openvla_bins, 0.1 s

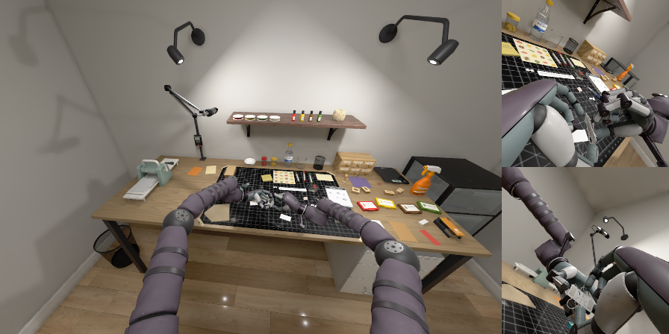R 113 199 923, -77 17 62, -42 -86 -28, 16, tips 15 18 122, 16 62 123, 6 35 74, -8 33 65, -22 33 59. L 118 207 922, 81 54 -23, -49 41 -77, 29, tips 15 -10 123, 15 -74 123, 7 -35 80, -8 -32 70, -22 -32 63. Camera 792, 0 -84 -54

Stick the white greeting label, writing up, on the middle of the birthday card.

127 128 129 128 128 128 31 128 128 128 128 128 128 128 128 128 128 128 128 128 128 128 128 128 127 128 128 128 67 128 128 128 128 128 128 128 128 128 128 128 128 128 128 128
